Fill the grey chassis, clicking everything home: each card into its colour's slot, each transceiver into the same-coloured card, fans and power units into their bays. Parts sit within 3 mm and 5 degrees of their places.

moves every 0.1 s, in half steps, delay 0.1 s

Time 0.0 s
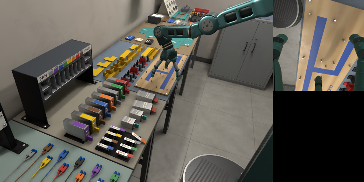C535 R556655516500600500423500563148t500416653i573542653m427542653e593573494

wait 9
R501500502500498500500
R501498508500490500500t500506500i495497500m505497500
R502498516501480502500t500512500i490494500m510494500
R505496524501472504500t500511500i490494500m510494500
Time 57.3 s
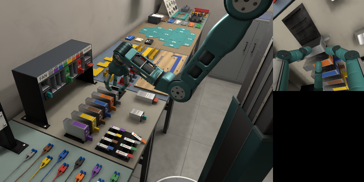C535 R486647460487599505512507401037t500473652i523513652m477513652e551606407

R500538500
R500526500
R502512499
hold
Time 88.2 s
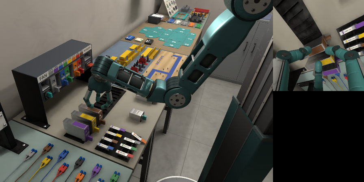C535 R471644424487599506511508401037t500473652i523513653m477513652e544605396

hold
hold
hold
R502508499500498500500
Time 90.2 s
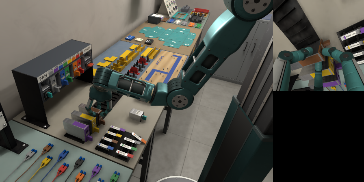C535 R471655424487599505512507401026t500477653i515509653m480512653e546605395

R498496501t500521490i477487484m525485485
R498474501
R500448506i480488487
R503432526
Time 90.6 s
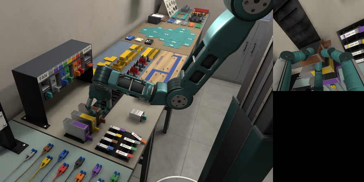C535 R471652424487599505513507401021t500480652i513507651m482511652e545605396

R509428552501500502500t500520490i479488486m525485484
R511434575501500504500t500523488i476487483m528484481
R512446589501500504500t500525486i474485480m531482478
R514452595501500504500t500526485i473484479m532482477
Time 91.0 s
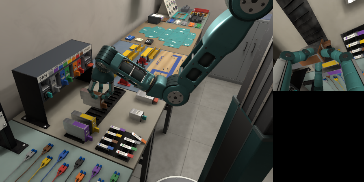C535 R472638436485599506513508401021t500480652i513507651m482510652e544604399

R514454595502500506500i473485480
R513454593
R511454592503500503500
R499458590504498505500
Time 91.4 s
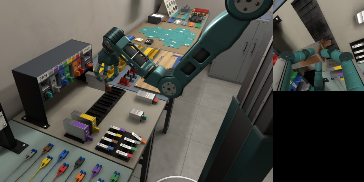C535 R475628456483598506512509401020t500480652i512507651m482510652e541602407

R486464582
R472476562
R463488537
R471496515
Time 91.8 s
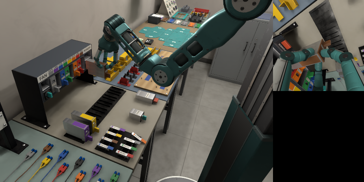C535 R472622471481598507513510401020t500480652i512507651m482510652e536597417

Ri473486481
hold
R504498499501500502500
R502500499
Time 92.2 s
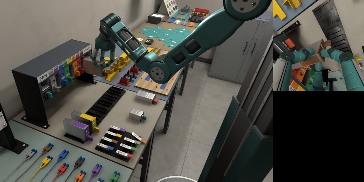C535 R469622472481598508513510401020t500480652i512507651m482510652e533595418

R498500501
R485500506i474486481m533481476
R474498512
R469498514t500526485i474486482
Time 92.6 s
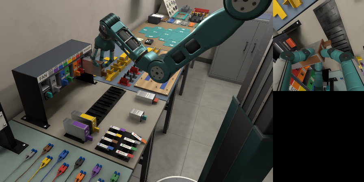C535 R467622473481598508513510401020t500480652i512507651m482510652e532594419

R468498512
R462498514
R456498519
R454498519i474486482
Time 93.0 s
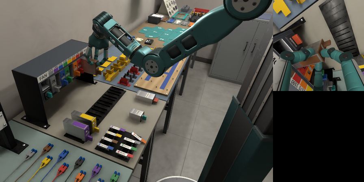C535 R460622476481598508513510401020t500480652i513507651m482510652e527590421

R458498518i474487482
R474500510i474487482
Ri474487482
R502498499503500501500i474487483
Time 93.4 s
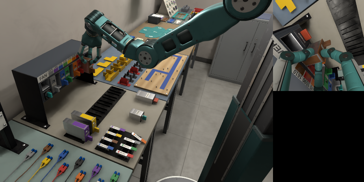C535 R452622479481598508513510401020t500480652i513507651m482510652e521583424

Ri474487483
Ri474487483
Rt500520490i480490488m526485484
Rt500507497i493496497m510495496
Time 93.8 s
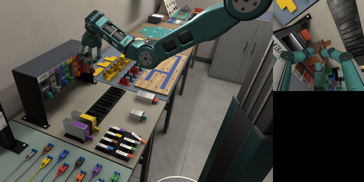C535 R453622479481598509513511401020t500480652i513507651m482510652e521584424

R500500500t500499500i501500500m499500500
Rt500499500
Rt500499499i501501499m499501499
Rt500499499i502501499m499501499
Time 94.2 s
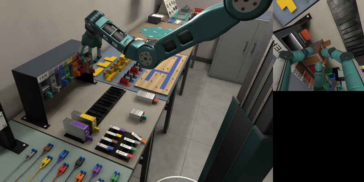C535 R453622479481598509513511402025t500478652i514508651m480512653e521584424

Rt500495499i507504500m496502499
Rt500491500i511506501m493504500
Rt500493501m495503501
Rt500497501i506503501
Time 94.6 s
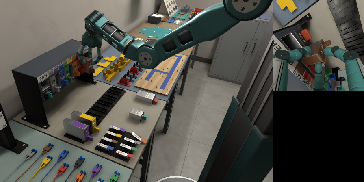C535 R453622479481598509513511402039t500471652i522513651m475514652e521584424

R504500499
R524500491
R548500480
R566508476501504502500
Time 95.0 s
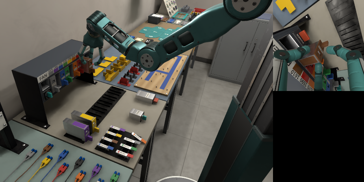C535 R456622478481598509513511402044t500469653i526515652m473515653e523585423

R569516479502510506500
R552530491503518509500
R529544504507526512500
R517550511507530514500
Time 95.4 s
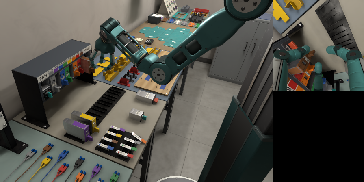C535 R468626475476596513503514401044t500469653i526515652m473515653e534595418

R512548510507528514500
R502534510506522511500
R489520510505514507500
R471508515
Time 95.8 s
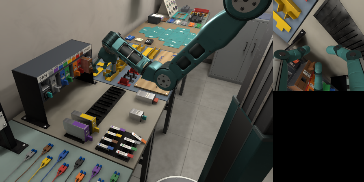C535 R469635477471593522484518403044t500469653i526515652m473515653e538599414

R458504520
R451500523
R443500530
R443502536m490506504
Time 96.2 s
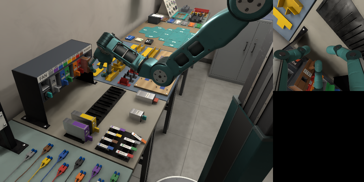C535 R462635480470592524483519403041t500469653i526515652m478513651e533596416

R462506523m495503501
R472498510
R467496514m491505503
R458496520m489506504
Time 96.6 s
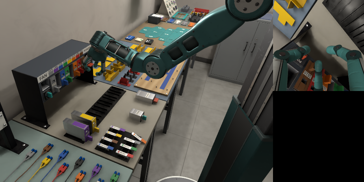C535 R456636482471593523484519403038t500469653i526515652m482511650e527590420

R455498523m485509505
R460498525m480512506
R465498528m475514508
Rm471517509
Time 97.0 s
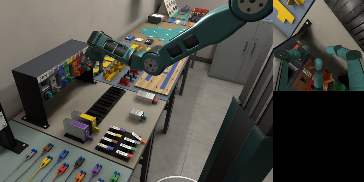C535 R454636481471593523484519403032t500469653i526515652m489506647e524587421

R468498529m468519509
R472498528t500503500i499499500m478513508
R490498519t500503499i497498499m489506505
R514498508t500510497i489493496m499500501
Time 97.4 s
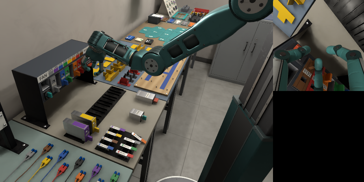C535 R455636482471593523485519403032t500471653i525515652m488507648e524588421

R546498492t500515494i481489492m509495496
R575500472t500513495m511494494
R578504439497500497500t500493503i508505504m489506504
R559502416496494495500
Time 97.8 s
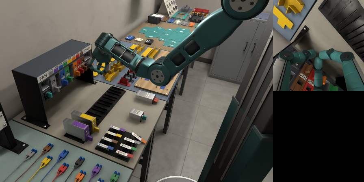C535 R464636479471593523482519403006t500485647i509505645m493504645e533596416

R528508404495490491500
R502516401494488489500t500497501
R487518402494488489500
R487516402494488489500
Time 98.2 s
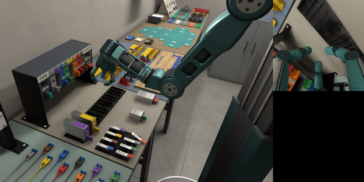C535 R469638458474595518491516402037t500473652i523513652m477513652e541602407

R493514400494488489500
R497512399494488489500
R495512400495488491500
R491514401493488492500
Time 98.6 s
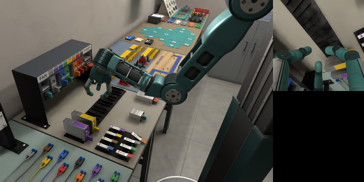C535 R468641437480597513500513401037t500473652i523513652m477513652e542603400

R490516404492488490500
R491514412494488489500
R492510426495490493500
R496506444496492495500
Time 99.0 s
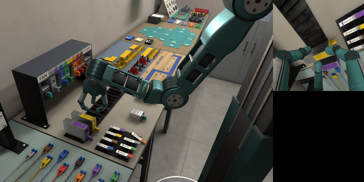C535 R466644417485599508509509401037t500473652i523513652m477513652e541603394

R499504468
hold
hold
hold
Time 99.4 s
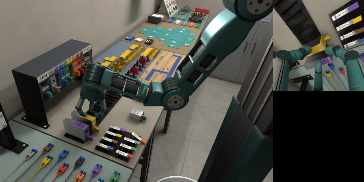C535 R465645411487599506512508401037t500473652i523513652m477513652e540603392

hold
R499508498
R499520498
R502532499
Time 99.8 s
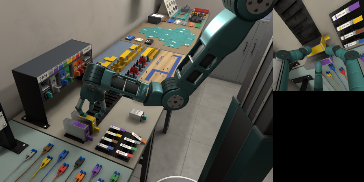C535 R465646411487599506512507401037t500473652i523513652m477513652e540603392

R500538500
R500538500
R500532500
R500520500
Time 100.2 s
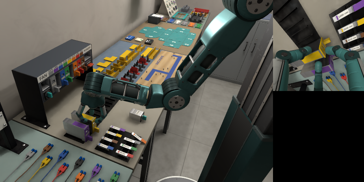C535 R465653411487599506512507401037t500473652i523513652m477513652e541603392

hold
hold
hold
Rt500505500i496498500m504498500
hold
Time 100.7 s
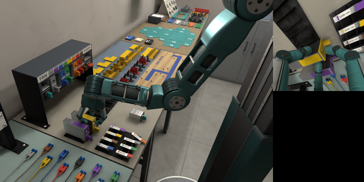C535 R465655411487599506512507401037t500473652i523513652m477513652e541603392

Rt500505500i496498500m504498500
Rt500505500i496498500m504498500
Rt500499500i496498500m499500500
Rt500499500i496498500
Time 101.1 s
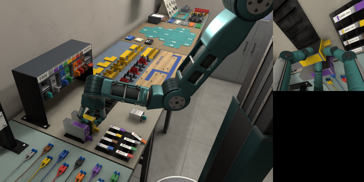C535 R465655411487599506512507401027t500478653i518510652m480512653e541603392

Rt500502499i499500500m502499499
Rt500513495i488493493m514492493
Rt500521491i479488487m524486487
Rt500520491i478487486m524486487
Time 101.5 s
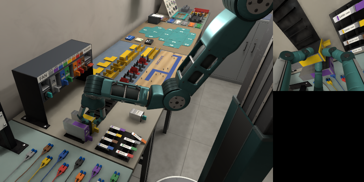C535 R465655411487599506512507401024t500479652i515509651m481511652e541603392

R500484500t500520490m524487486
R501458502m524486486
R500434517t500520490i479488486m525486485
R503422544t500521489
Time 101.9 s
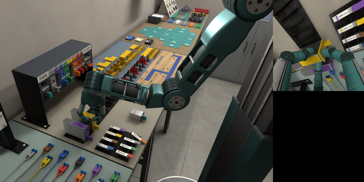C535 R465650412487599506512507401022t500480652i514508651m482511652e541603392

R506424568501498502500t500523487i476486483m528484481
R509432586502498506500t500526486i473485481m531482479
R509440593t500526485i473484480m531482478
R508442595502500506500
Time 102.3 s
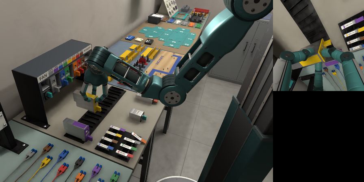C535 R467635427484599506513508401021t500480652i514508651m482510652e539603396

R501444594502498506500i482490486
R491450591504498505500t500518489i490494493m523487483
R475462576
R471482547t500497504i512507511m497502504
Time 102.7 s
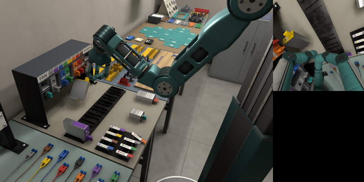C535 R466623446481598507513510401000t500488649i499499641m490506648e536600405

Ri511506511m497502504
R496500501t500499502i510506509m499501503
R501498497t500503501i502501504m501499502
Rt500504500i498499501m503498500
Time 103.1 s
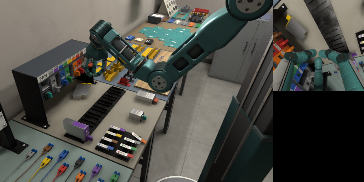C535 R463622450481598508513510401009t500486652i508505652m487507652e532597408

Rt500505500i496498500m504497500
Rt500505500i496498500m505497500
R498508505501500502500t500496500i506503500m497502500
R496528518503498508500t500489500i511506500m491505500
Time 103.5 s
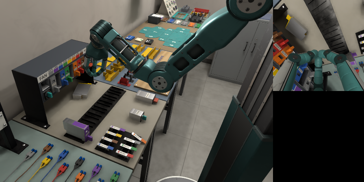C535 R463622450481598508513510401001t500491653i507504653m491505653e532597408

R494552534506494515500t500485500i515509500m487507500
R490572548508492521500t500489500i511506500
R489586557510492526500
R487592562510492528500
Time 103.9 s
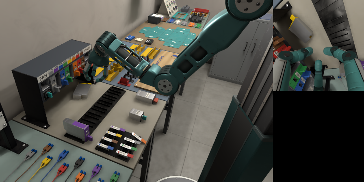C535 R461634458470595511516516403031t500476653i520512653m480512653e537600408

R486592561512492527500
R480588556511494524500
R475578548507496519500
R466562536505496513500
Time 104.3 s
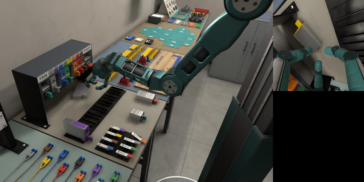C535 R457652471453587515517526405033t500475653i521512653m478512653e544602410

R461550527
R460540519
R466530513
R481516505
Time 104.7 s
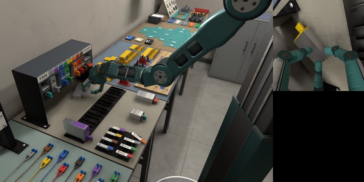C535 R449663476450585516517528406033t500475653i521512653m478513653e535597417

hold
hold
hold
hold
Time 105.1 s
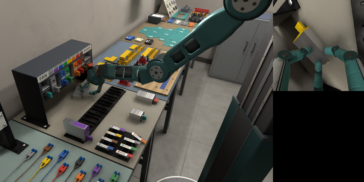C535 R448664477450585516517528406033t500475653i521512653m478513653e532594419

R500508500496500501500
R501514502492500503500
R501512502
R502512499
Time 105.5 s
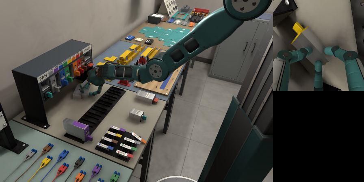C535 R448665477448584514517526405033t500476652i521512653m478513653e531593420

hold
Rt500498501
hold
R502512499
hold
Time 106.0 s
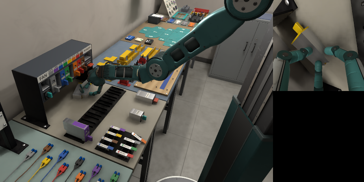C535 R448665477448584514517526405033t500476652i521512653m478513653e531593420

hold
R505512496496504495500t500498501
R509510490495508491500t500497501m499500499
R512510487494508489500t500498501
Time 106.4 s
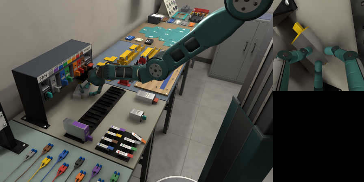C535 R448665476448584514516526405034t500475652i521512653m478513653e531593420

R516510486494508489500
R519510487494508489500t500502500m500500501
R519510487494510489500t500504499m500500501
R516510486494510489500t500506499
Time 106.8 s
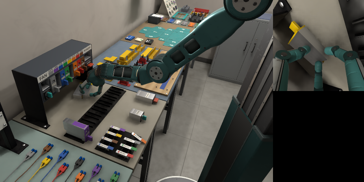C535 R449665474453587515512523403038t500470654i521512653m478513652e531594418

R515512484494508489500t500507498
R515512484492508490500t500508498
R515512484491510488500t500508498
R516512481491510488500t500508498
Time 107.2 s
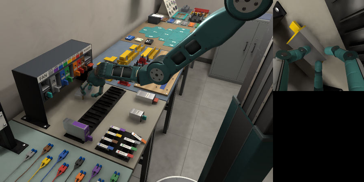C535 R452664472459590515507520402037t500471654i521512653m478513653e531595416

R516512481492508490500t500508498
R516512481492508490500
R515512484493508488500t500507498
R515512484493510488500
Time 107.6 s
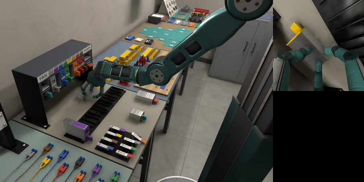C535 R454664470465592515502517401034t500474653i521512653m478513653e531595415

R515512482492510490500
R516512481492508490500
R517512483492508490500
R517512483492508490500
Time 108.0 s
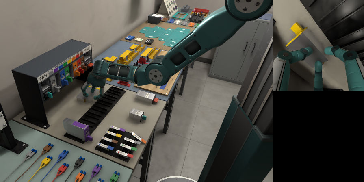C535 R456664467471595514497514401033t500476652i521512653m478513653e529594414

R515512484492510490500t500503499
R515512482492510490500
R515512484494508489500t500502500
R512512487t500501500
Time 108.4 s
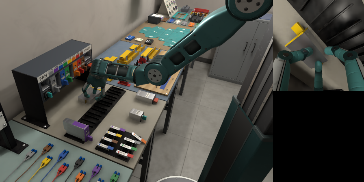C535 R458664465477596513492511401033t500477652i521512653m478513653e528593413

R508512493496502495500
Rt500501500
Rt500501500
R509508495
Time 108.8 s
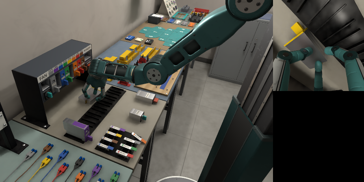C535 R459664464479597513490511401033t500476652i521512653m478513653e527593413

R509490495496504500500
R509470497495506504500t500500501
R501466504496514512500t500499501
R498480507494520519500t500498500
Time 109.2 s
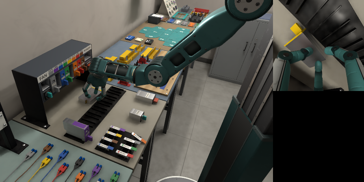C535 R460661463479597512488509401033t500477652i521512653m478513653e530595412

R496492508495524525500
R495494508495526525500
R495494508495528525500
R495494508496526525500
